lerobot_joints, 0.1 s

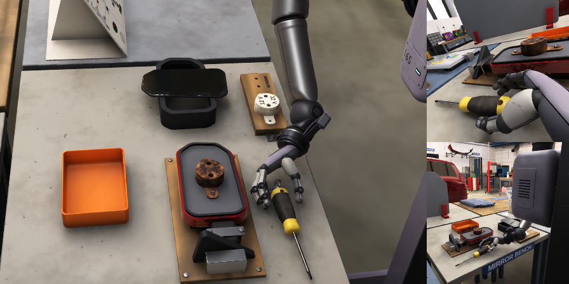R joints 63 49 48 115 -74 42 25, 324 19 24, -4 91 -41, 100 5 0, 50, tips 12 8 104, 20 71 105, 5 71 106, -8 34 55. Torso joints 809. Base. Camera 665 871 969, -17 -73 -67, -98 18 6
{"j1.pos": 62.7, "j2.pos": 49.1, "j3.pos": 47.8, "j4.pos": 114.6, "j5.pos": -74.3, "j6.pos": 42.0, "j7.pos": 25.1, "grip.pos": 63, "thumb_x.pos": 12.4, "thumb_y.pos": 7.8, "thumb_z.pos": 104.4, "index_x.pos": 20.1, "index_y.pos": 70.9, "index_z.pos": 105.3, "middle_x.pos": 5.3, "middle_y.pos": 70.7, "middle_z.pos": 105.6, "ring_x.pos": -8.2, "ring_y.pos": 33.8, "ring_z.pos": 55.2, "t1.pos": 809.1, "forward.pos": 0.0, "left.pos": 0.0, "turn_left.pos": 0.0}

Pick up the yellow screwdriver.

{"j1.pos": 62.2, "j2.pos": 48.6, "j3.pos": 47.7, "j4.pos": 113.8, "j5.pos": -74.5, "j6.pos": 42.3, "j7.pos": 25.3, "grip.pos": 62, "thumb_x.pos": 12.4, "thumb_y.pos": 8.1, "thumb_z.pos": 104.4, "index_x.pos": 20.1, "index_y.pos": 70.7, "index_z.pos": 105.3, "middle_x.pos": 5.3, "middle_y.pos": 70.5, "middle_z.pos": 105.5, "ring_x.pos": -8.2, "ring_y.pos": 33.9, "ring_z.pos": 55.1, "t1.pos": 809.1, "forward.pos": 0.0, "left.pos": 0.0, "turn_left.pos": 0.0}
